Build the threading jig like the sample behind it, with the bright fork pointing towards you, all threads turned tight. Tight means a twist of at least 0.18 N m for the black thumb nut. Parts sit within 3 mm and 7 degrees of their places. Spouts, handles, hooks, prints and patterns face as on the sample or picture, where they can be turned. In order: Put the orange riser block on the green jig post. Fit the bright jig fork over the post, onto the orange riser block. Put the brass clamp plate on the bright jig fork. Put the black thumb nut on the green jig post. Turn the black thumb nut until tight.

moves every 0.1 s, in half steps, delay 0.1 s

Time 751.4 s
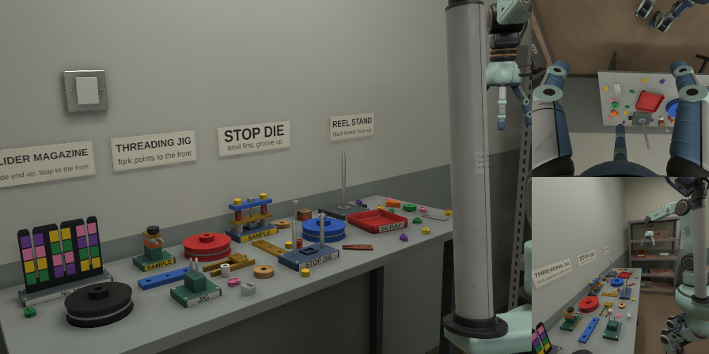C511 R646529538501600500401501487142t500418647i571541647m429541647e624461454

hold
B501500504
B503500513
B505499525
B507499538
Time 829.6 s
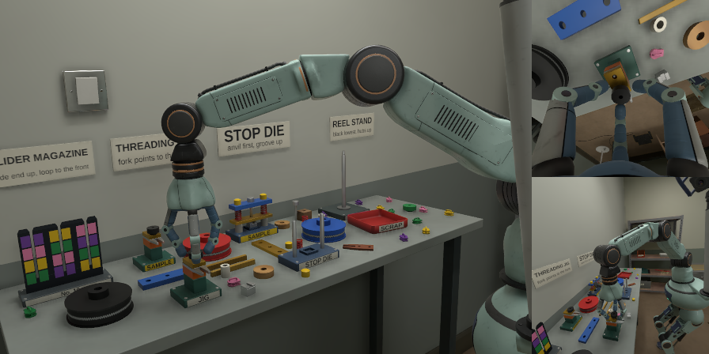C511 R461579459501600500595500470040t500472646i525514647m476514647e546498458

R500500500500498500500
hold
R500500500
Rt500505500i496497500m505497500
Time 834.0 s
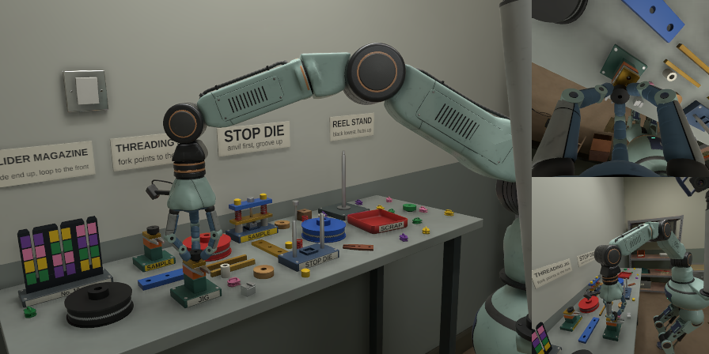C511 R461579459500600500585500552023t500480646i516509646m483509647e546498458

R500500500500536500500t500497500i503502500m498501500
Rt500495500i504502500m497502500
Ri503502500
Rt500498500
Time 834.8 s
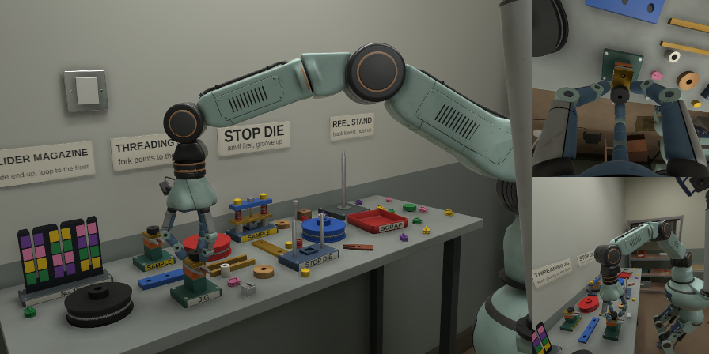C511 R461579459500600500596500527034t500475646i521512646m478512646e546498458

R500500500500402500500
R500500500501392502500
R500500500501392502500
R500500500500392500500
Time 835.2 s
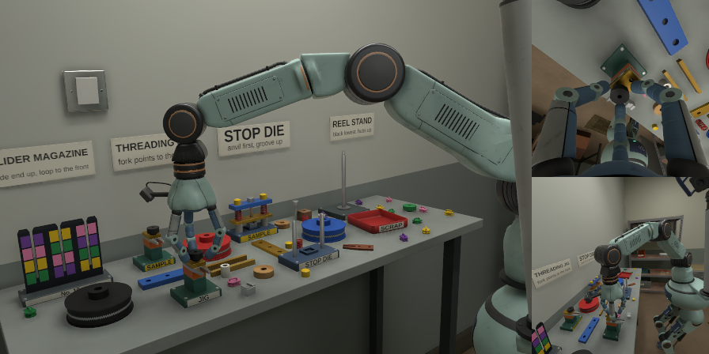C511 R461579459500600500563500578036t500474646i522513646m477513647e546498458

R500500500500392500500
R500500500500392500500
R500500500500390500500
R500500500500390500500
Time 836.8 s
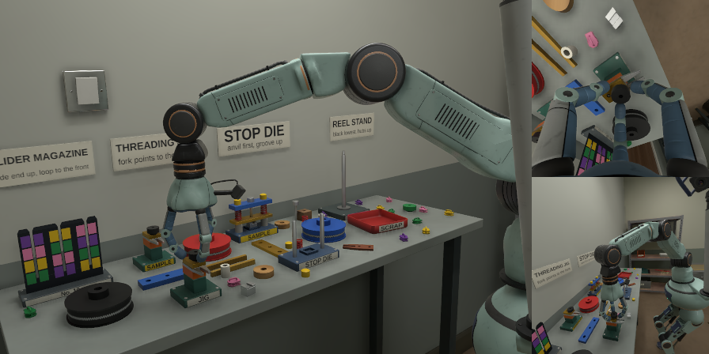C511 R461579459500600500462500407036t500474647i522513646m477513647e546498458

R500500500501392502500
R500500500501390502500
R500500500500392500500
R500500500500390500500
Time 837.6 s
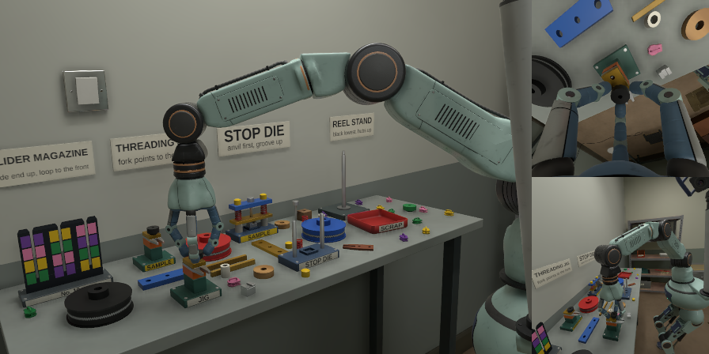C511 R461579459500600500593500464029t500478647i520511646m481511647e546498458

Rt500505500i496498500m501500499
Rt500501500i499499500m503499499
Rt500506497i493495496m510495495
R500500500500504500500t500511494i487492492m516491492
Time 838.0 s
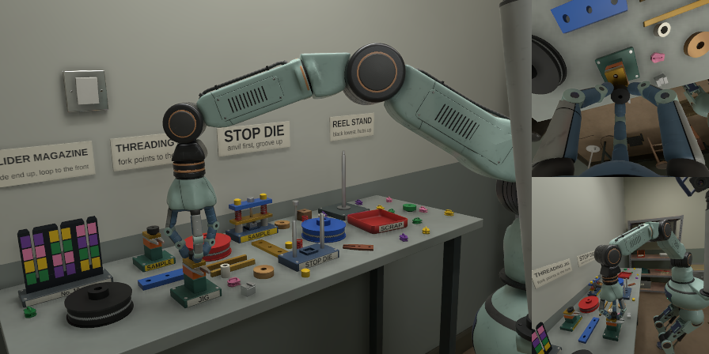C511 R461579459500600500598500479026t500480647i517511647m481510647e546498458

R500500500500524500500i487492493
R501498502500548500500i488493494
R501498502500576500500
R500500500500598500500
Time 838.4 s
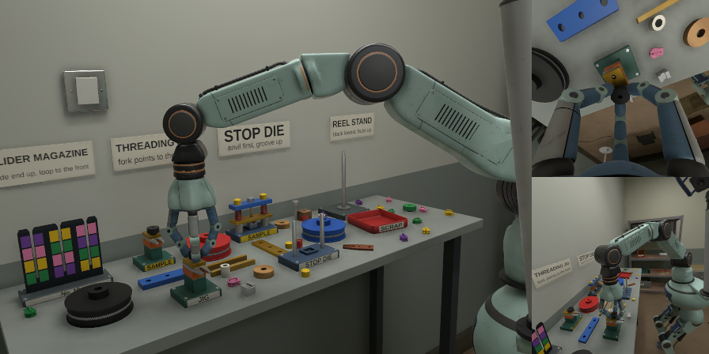C511 R461579459500600500592500461023t500481646i517509646m483510647e546498458

R500498500500608500500t500511495i486493493m516491492
R500498500500610500500t500513494i484492491m517489490
R500500500500608500500t500514493i482491490m519488489
R501498502500608500500
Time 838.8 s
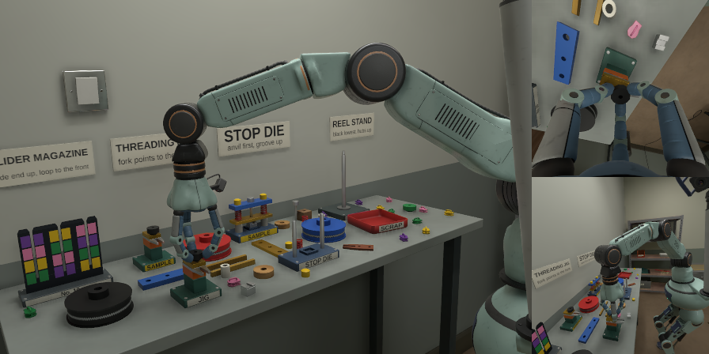C511 R461579459500600500537500407023t500481646i517510646m483510646e546498458

R501498502500610500500
R500500500499610498500
R498498501499610498500
R498498501500610500500
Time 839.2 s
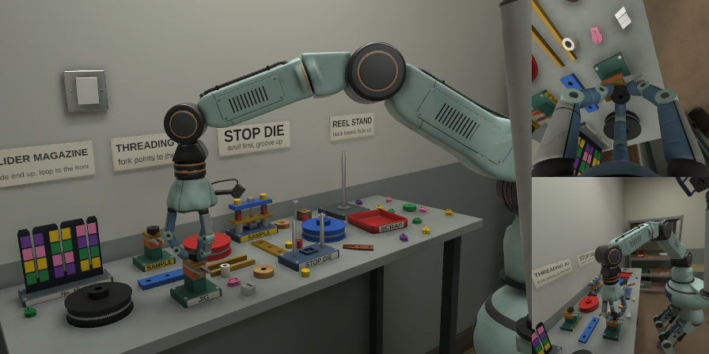C511 R461579459500600500466500406023t500481646i517510646m483510646e546498458

R500498500500610500500
R501498502500608500500
R499500503500608500500
R500500500500608500500
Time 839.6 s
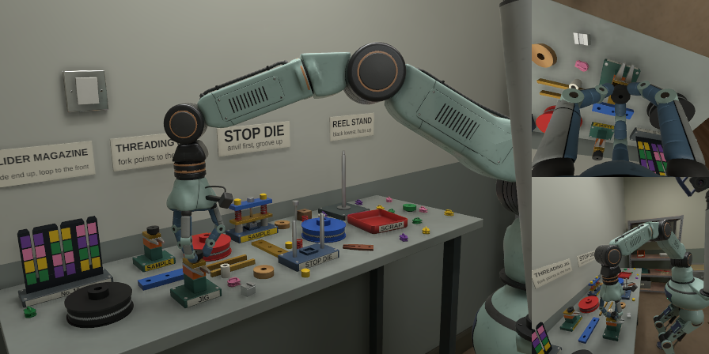C511 R461579459500600500404500472022t500481646i517510646m484510646e547498458

R500498500499608498500i481491490m517488490
R499498503499610498500
R499500503500610500500
R501500502500610500500
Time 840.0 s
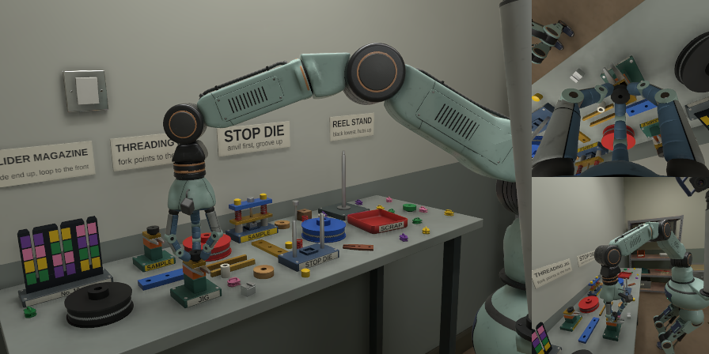C511 R461579459500600500414500552023t500481646i517509646m483509646e546498458

R501498502500610500500
R501500502502610499500
R500500500500610500500
R501498502500610500500
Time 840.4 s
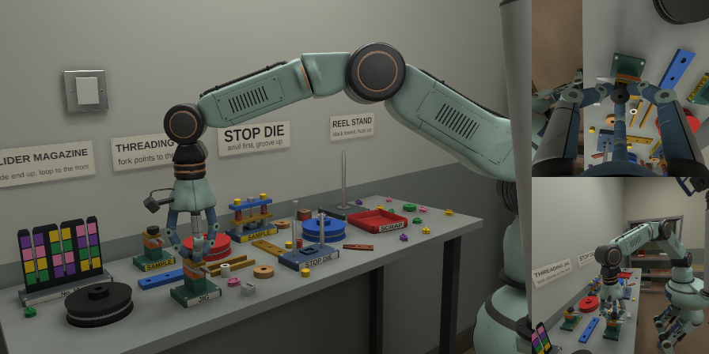C511 R461579459500600500480500598022t500480646i517509646m483509646e546498458

R501498502499608498500
R500500500499610498500
R500500500500610500500
R500500500500604500500t500511495i486494493m514492493
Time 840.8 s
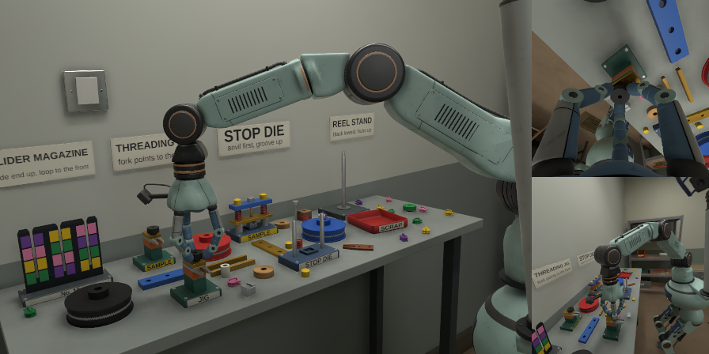C511 R461579459500600500560500580022t500480646i516509646m483509646e546498458

R500500500500586500500t500504499i495498498m505497498
R500500500502562499500t500499500i501500500m499500500
R500500500502534499500t500497500i503501500m498501500
R500500500500510500500t500496500i504502500m497502500
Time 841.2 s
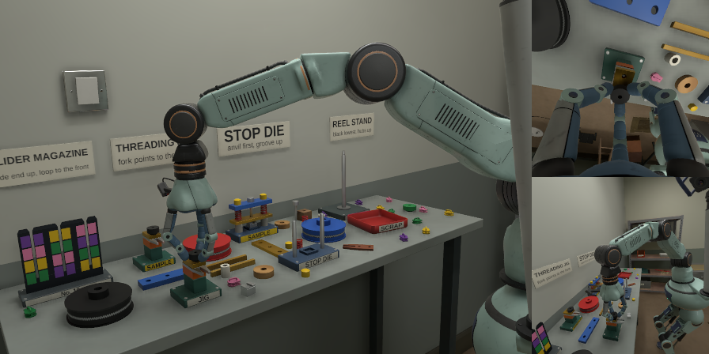C511 R461579459500600500596500528025t500479647i517510646m482509647e546498458

hold
Rm497502500
R500500500500496500500t500499500i502501500
R500500500500476500500t500499500i501501500
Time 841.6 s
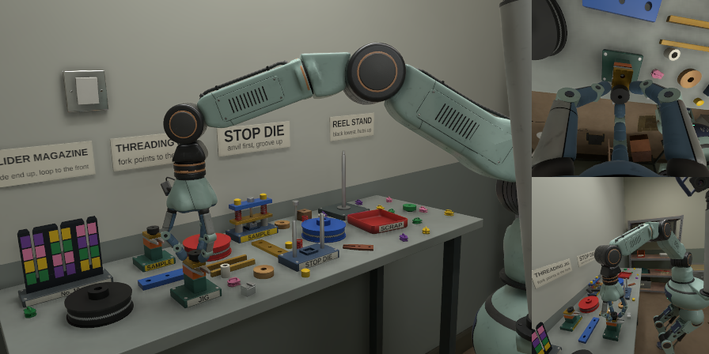C511 R461579459500600500597500523032t500476647i521511646m479511647e546498458

R500500500500452500500t500499500
R500500500500424500500i501501500m500501500
R500500500500402500500
R500500500500394500500
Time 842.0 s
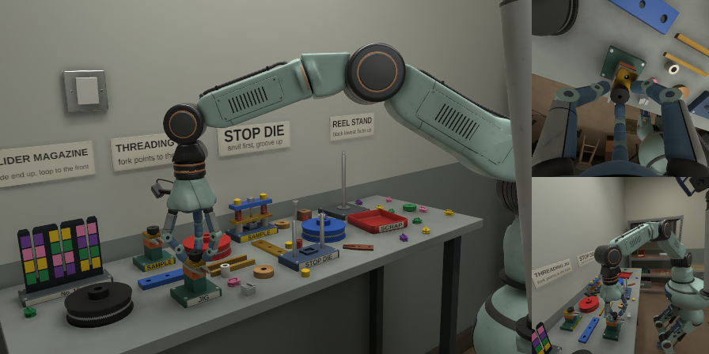C511 R461579459500600500583500556035t500475647i522512646m477512647e546498458

R500500500500392500500
R500500500498390501500
R500500500498390501500
R501500502500390500500
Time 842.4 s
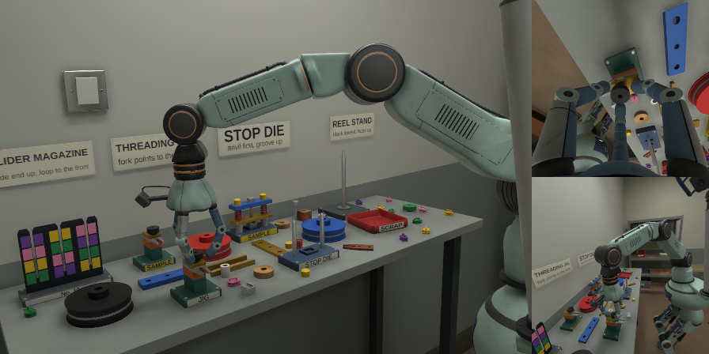C511 R461579459500600500516500599036t500475647i523513646m478513647e546498458

R500500500500392500500
R500500500500392500500
R500500500500390500500
R500500500500390500500
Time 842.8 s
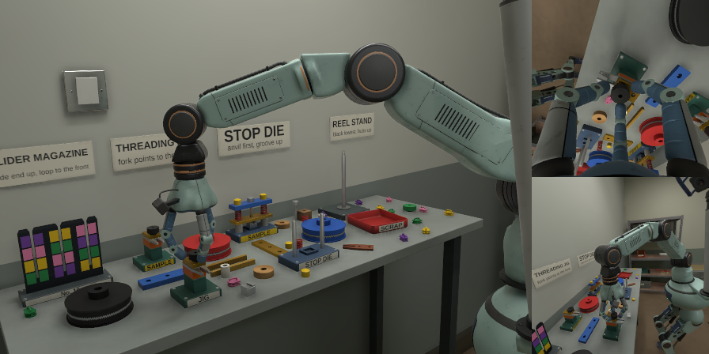C511 R461579459500600500438500578036t500475647i523513646m478513647e546498458

R500500500498392501500
R500500500498392501500
R500500500500390500500
R500500500501392502500
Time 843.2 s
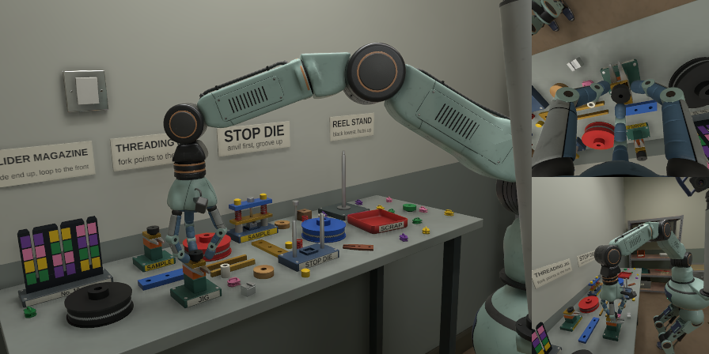C511 R461579459500600500400500506036t500475647i523513646m478513647e546498458

R500500500501392502500
R500500500500390500500
R500500500500392500500
R498500501500390500500
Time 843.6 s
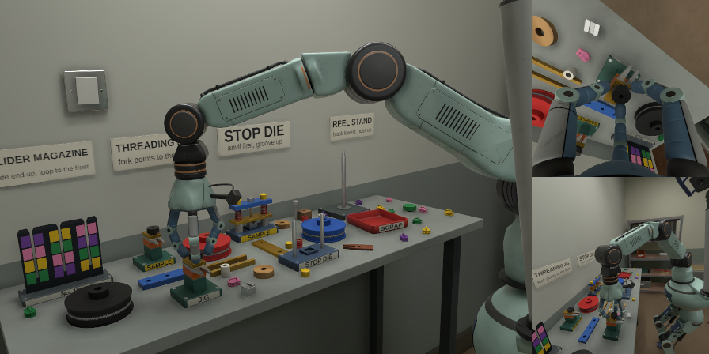C511 R461579459500600500428500431036t500475647i523513646m478513647e547498458

R500500500500390500500
R500502500500390500500
R500500500500392500500
R500500500501392502500
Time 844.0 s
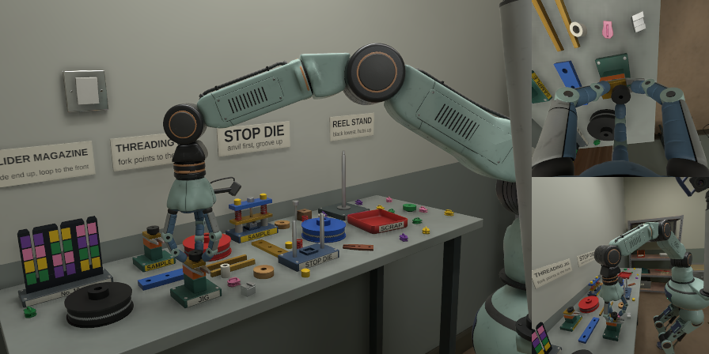C511 R461579459500600500503500400036t500475647i523513646m478513647e546498458

R500498500501390502500
R500498500500390500500
R500500500500394500500t500505500i496498500m505497499
R500502500500412500500
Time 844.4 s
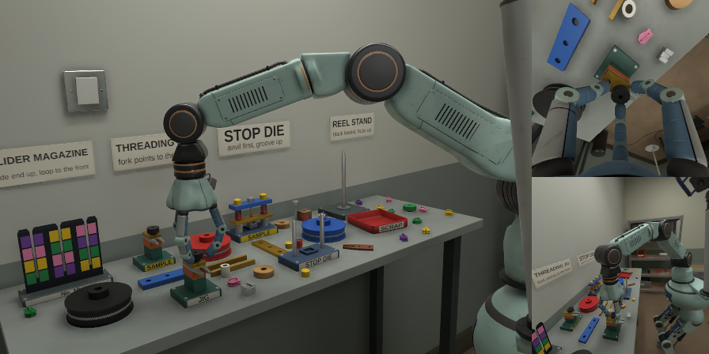C511 R461579459500600500576500435036t500475647i523513646m478513647e546498458

R500500500500438500500t500505500m505497500
R500500500500468500500t500505500i496498500m500501500
Rt500501500m500501500
R500500500500498500500t500499500i496498501
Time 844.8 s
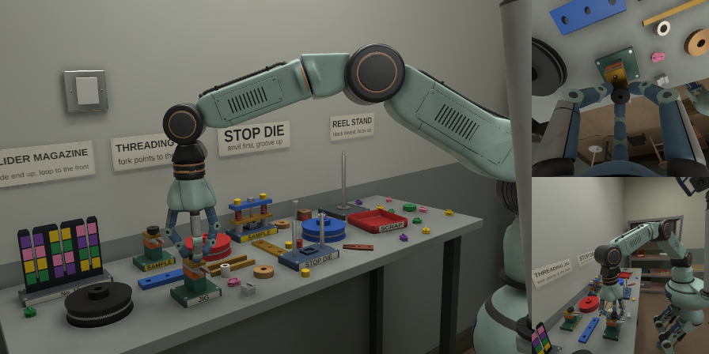C511 R461579459500600500597500478027t500480647i519511646m481510647e546498458

Rt500504498i497498498m506497498
Rt500511496i490494495m513493495
R500500500500504500500t500513495i488493493m515492493
R500500500500524500500
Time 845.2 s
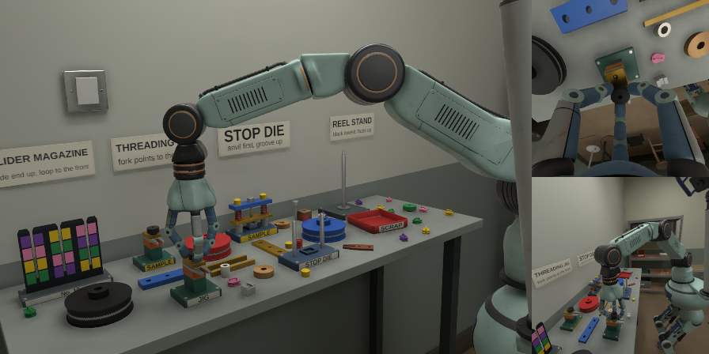C511 R461579459500600500598500479025t500480647i517510647m481510647e546498458

R501500502500548500500m513492493
R501500502500576500500m512491494
R500500500500598500500
R500500500500608500500i487493493m513491493
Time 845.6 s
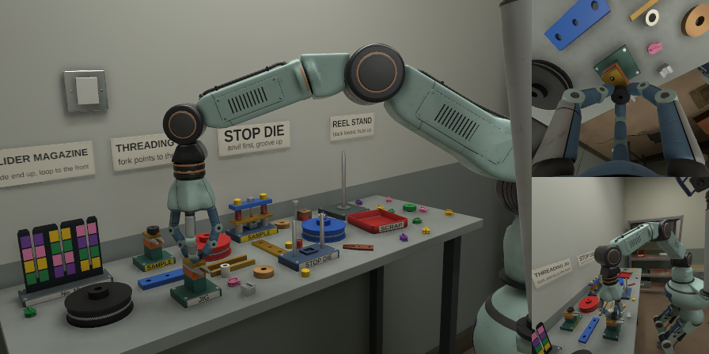C511 R461579459500600500584500446023t500482646i517510646m482510646e546498458

R500500500500608500500t500513494i485491492m515490492
R500500500500610500500t500514493i483490490m517489490
R500500500500610500500t500515493i482490490m517488490
R500500500499610498500
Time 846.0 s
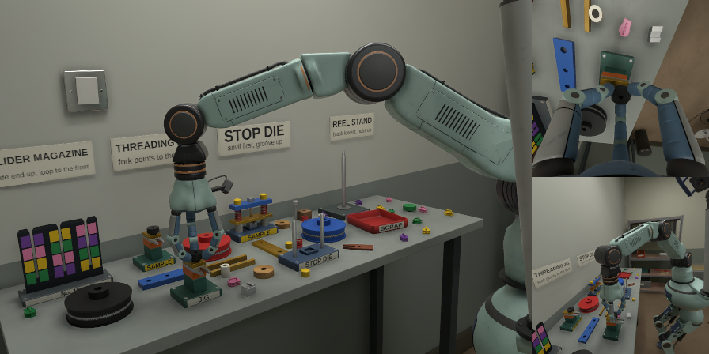C511 R461579459500600500518500402023t500482646i517510646m483510646e547498458

R500500500499610498500
R498500501500608500500
R498500501500608500500
R498500501500610500500
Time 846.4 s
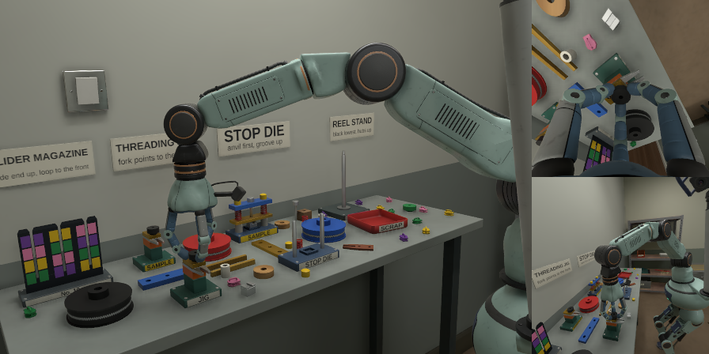C511 R461579459500600500439500421022t500482646i517510646m483510646e546498458

R498500501500610500500
R498500501500608500500
R498500501500612500500
R498500501500610500500
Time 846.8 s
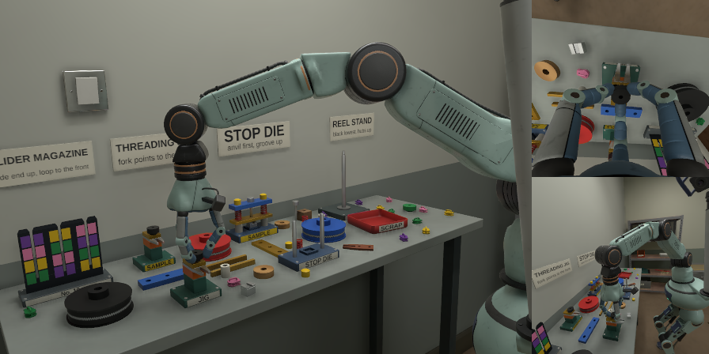C511 R462579459500600500400500492022t500482646i517509646m483510646e546498458

R499500503500610500500
R499500503500610500500m516487491
R499500503500610500500
R499500503500610500500
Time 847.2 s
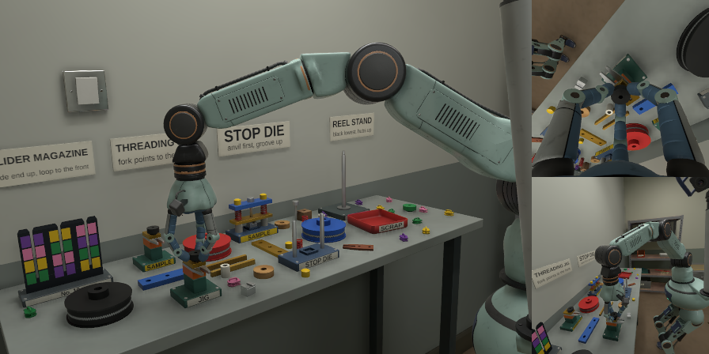C511 R461579459500600500427500568022t500482646i517509646m483510646e546498458

R499500503500610500500
R499500503500608500500
R502500503500610500500
R502500503500608500500
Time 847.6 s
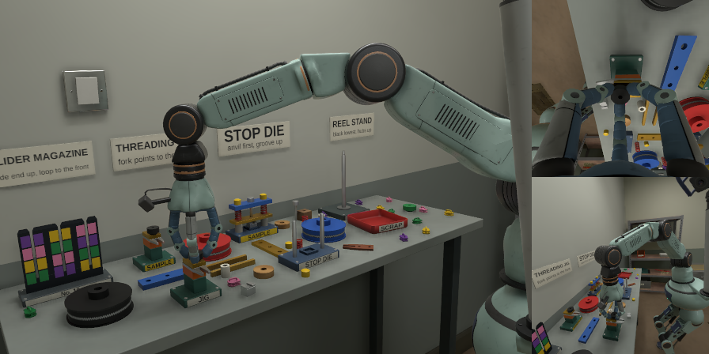C511 R461579459500600500502500600022t500481647i516509646m482509646e546498458

R501500502499610498500
R501500502499610498500
R501500502502606499500t500512495i487493493m513491493
R501500502502586499500t500504498i495497498m505497498
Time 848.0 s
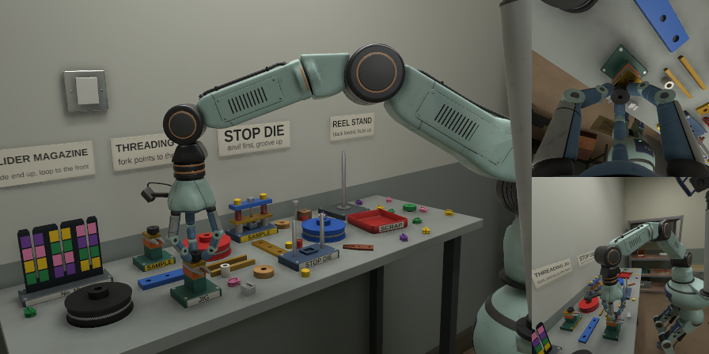C511 R461579459500600500575500566022t500481647i516509646m482509646e546498458

R501500502500564500500t500499500i501500500m499501500
R500500500500534500500t500497500i503502500m498501500
Rt500496500i504503500m496502500
Rt500494499i505503500m496503499
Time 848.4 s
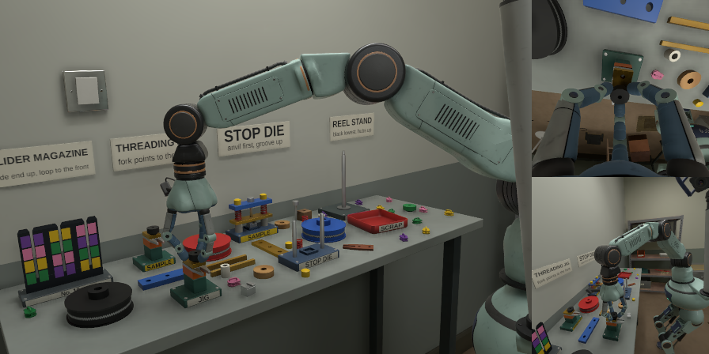C511 R461579459500600500597500523027t500479647i518510646m480510647e546498458

Rt500496500m498502500
R500500500500496500500t500498500i502501500
R500500500500476500500
R500500500500452500500
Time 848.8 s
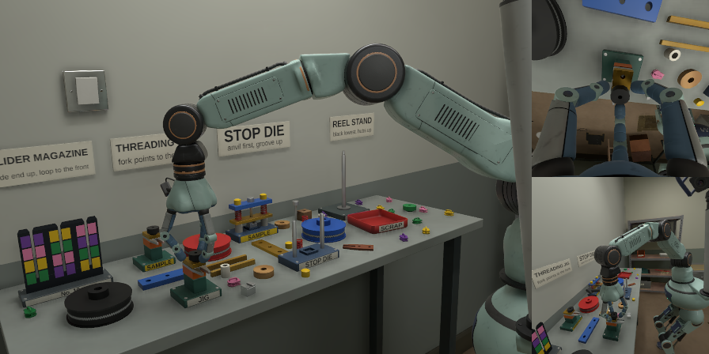C511 R461579459500600500597500524036t500474647i522513646m477512646e546498458

R500500500500424500500
R500500500500402500500
R500500500498392501500
R500500500498390501500
